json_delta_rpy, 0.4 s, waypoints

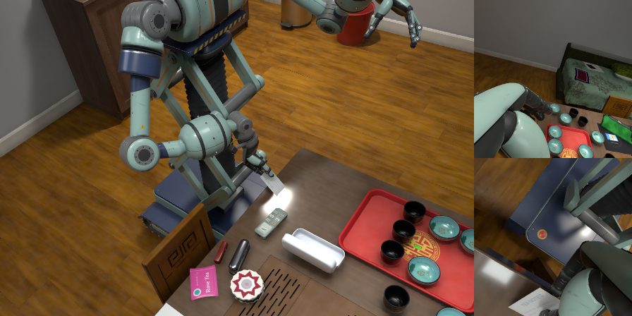R 347 -118 47, 76 10 -64, -65 14 -75, 4, tips 16 30 124, 17 54 126, 6 44 74, -10 40 67. L 584 126 490, 18 -72 -67, -96 -29 5, 96, tips 15 12 123, 21 -106 124, 4 -106 125, -13 -107 122. Camera 901 -897 1090, -47 53 -71, 80 60 -8

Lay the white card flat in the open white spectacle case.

{"right": {"position": {"x": 3.5, "y": -0.6, "z": 10.5}, "grip": 0.00, "thumb": {"thumb_x": -0.7, "thumb_y": 6.4, "thumb_z": 0.0}, "index": {"index_x": 0.0, "index_y": -6.1, "index_z": -1.5}, "middle": {"middle_x": 0.0, "middle_y": 0.0, "middle_z": -0.6}, "ring": {"ring_x": 0.0, "ring_y": 0.8, "ring_z": -0.4}}}
